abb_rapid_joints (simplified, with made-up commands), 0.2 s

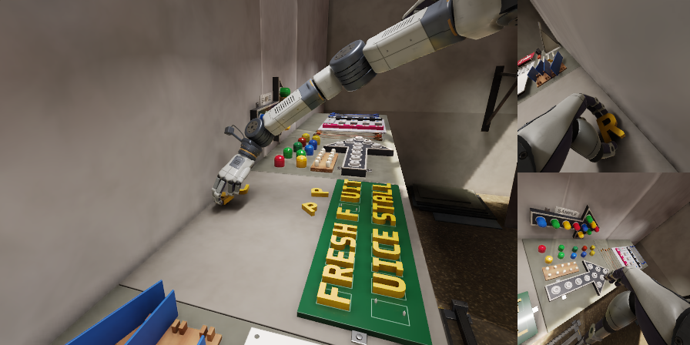R joints 99 10 -77 100 -116 102 -96, 516 60 461, 0 0 -100, 100 0 0, 96, tips 15 -12 123, 21 106 124, 4 106 125, -13 107 122, -28 104 102. L joints 71 18 131 41 23 39 -66, 487 689 35, 20 18 -96, 68 -74 0, 51, tips 15 -14 124, 24 -81 125, 6 -79 125, -10 -40 59, -21 -40 54. Torso joints 883. Base. Camera -345 784 413, 91 -22 -34, -25 -97 -3
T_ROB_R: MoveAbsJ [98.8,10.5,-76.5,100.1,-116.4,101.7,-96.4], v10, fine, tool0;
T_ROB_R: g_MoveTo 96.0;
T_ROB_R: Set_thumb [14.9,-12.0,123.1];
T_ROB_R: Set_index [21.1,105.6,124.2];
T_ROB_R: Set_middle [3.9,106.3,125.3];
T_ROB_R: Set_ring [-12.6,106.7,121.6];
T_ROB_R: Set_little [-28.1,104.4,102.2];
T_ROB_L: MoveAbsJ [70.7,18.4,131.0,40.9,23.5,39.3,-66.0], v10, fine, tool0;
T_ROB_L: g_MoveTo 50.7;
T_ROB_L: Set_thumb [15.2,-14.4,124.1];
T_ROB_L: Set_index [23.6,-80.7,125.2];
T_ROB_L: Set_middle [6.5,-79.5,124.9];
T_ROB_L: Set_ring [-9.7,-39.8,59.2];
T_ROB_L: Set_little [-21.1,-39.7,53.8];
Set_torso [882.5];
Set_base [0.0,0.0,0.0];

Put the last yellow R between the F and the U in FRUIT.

T_ROB_R: MoveAbsJ [98.9,10.5,-76.4,100.2,-116.3,101.7,-96.4], v10, fine, tool0;
T_ROB_L: MoveAbsJ [79.6,11.4,133.2,62.6,23.7,23.7,-76.6], v500, fine, tool0;
T_ROB_L: g_MoveTo 36.2;
T_ROB_L: Set_thumb [16.2,-30.4,122.1];
T_ROB_L: Set_index [22.6,-70.5,124.1];
T_ROB_L: Set_middle [6.4,-72.8,123.8];
T_ROB_L: Set_ring [-9.7,-40.8,56.9];
T_ROB_L: Set_little [-21.1,-40.7,52.2];
Set_base [0.1,0.0,0.0];
